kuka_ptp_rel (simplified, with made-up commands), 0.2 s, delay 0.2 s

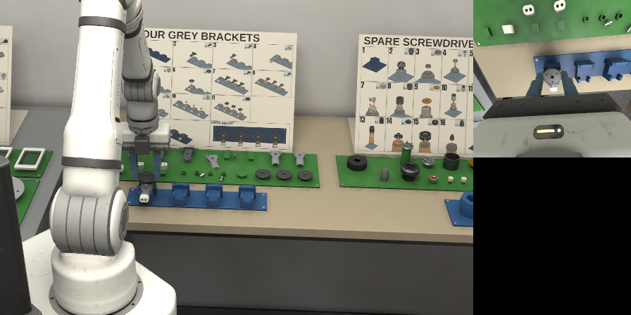R joints -38 26 125 -1 28 -4, 396 265 63, 2 1 -100, 68 -73 1, 37. Torso joints 480. Base. Camera -545 -913 1024, 62 59 -52, 70 -71 2

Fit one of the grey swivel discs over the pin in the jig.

PTP_REL {A1 0.08, A2 0.80, A3 0.18, A4 0.01, A5 -0.95, A6 -0.09}
GRIP(32.9)
